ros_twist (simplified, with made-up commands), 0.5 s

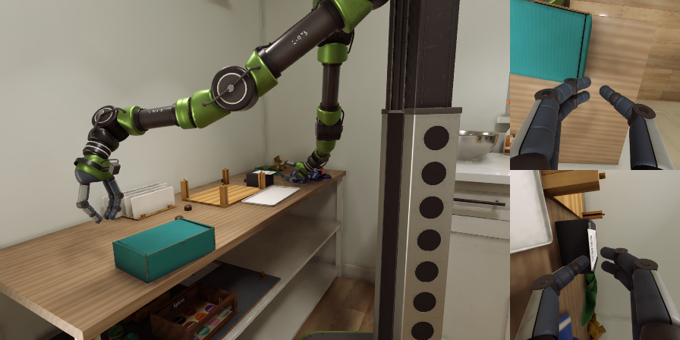R 265 -721 86, 96 -26 -9, 8 -2 100, 16, tips 0 -17 145, 12 16 146, -12 16 146. L 727 220 163, -11 6 -99, 48 88 0, 12, tips 0 15 146, 12 -14 147, -12 -14 146. Base. Camera 299 956 407, 6 -98 -18, -100 -5 -3

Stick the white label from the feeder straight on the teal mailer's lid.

right_twist: {linear: {x: 0.050, y: -0.011, z: -0.008}, angular: {x: -0.01, y: -0.06, z: 0.00}}
right_gripper: {position: 0.010}
right_thumb: {thumb_x: 0.000, thumb_y: 0.007, thumb_z: -0.001}
right_index: {index_x: 0.000, index_y: -0.005, index_z: -0.001}
right_middle: {middle_x: 0.000, middle_y: -0.005, middle_z: -0.001}
left_twist: {linear: {x: 0.000, y: 0.000, z: 0.000}, angular: {x: 0.00, y: 0.00, z: 0.00}}
left_gripper: {position: 0.013}
left_thumb: {thumb_x: 0.000, thumb_y: 0.000, thumb_z: 0.000}
left_index: {index_x: 0.000, index_y: 0.000, index_z: 0.000}
left_middle: {middle_x: 0.000, middle_y: 0.000, middle_z: 0.000}
cmd_vel: {linear: {x: 0.000, y: -0.001}, angular: {z: -0.001}}
